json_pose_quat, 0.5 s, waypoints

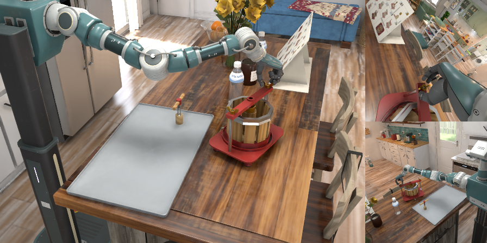R 278 -845 226, 4 -3 -100, 64 -76 5, 29, tips 15 24 124, 24 67 125, 6 69 126, -10 40 66, -21 39 60. Base. Camera -1012 -1026 904, 77 32 -56, 37 -93 -2
{"arm": {"position": [0.278, -0.845, 0.226], "rotation": [0.020, 0.939, 0.344, 0.012], "gripper": 0.029, "thumb": [0.015, 0.024, 0.124], "index": [0.024, 0.067, 0.125], "middle": [0.006, 0.069, 0.126], "ring": [-0.010, 0.040, 0.066], "little": [-0.021, 0.039, 0.060]}, "base": [0.000, 0.000, 0.000]}

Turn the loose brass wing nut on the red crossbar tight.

{"arm": {"position": [0.279, -0.845, 0.227], "rotation": [0.023, 0.964, 0.264, 0.013], "gripper": 0.021, "thumb": [0.015, 0.028, 0.124], "index": [0.024, 0.064, 0.125], "middle": [0.006, 0.064, 0.125], "little": [-0.022, 0.039, 0.059]}}
